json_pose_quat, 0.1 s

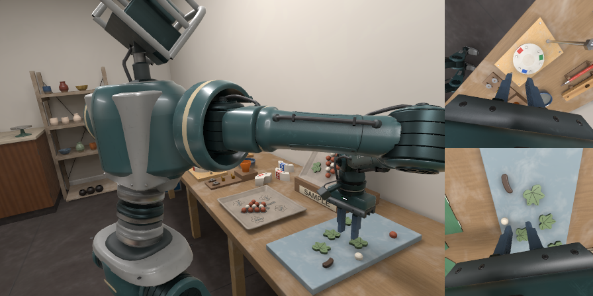R 351 -382 86, 0 1 -100, 31 95 1, 29. L 590 460 222, 1 -1 -100, 99 17 1, 30. Base. Camera -326 -569 528, 70 66 -27, 66 -75 -8
{"right": {"position": [0.351, -0.382, 0.086], "rotation": [0.001, 0.156, 0.988, 0.006], "gripper": 0.029}, "left": {"position": [0.590, 0.460, 0.222], "rotation": [0.005, 0.644, 0.765, 0.000], "gripper": 0.030}, "base": [0.000, 0.000, 0.000]}

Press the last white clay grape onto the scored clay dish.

{"right": {"position": [0.341, -0.411, 0.079], "rotation": [0.000, 0.156, 0.988, 0.003]}, "left": {"position": [0.591, 0.460, 0.222]}}
